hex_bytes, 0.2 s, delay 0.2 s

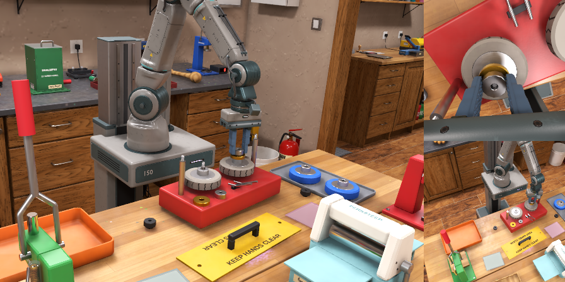R 109 458 1243, 1 100 -1, -91 0 -42, 30. Base. Camera 599, 2 33 94, 100 -7 0

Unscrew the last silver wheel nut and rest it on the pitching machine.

8008008008028052B4FE3800800800
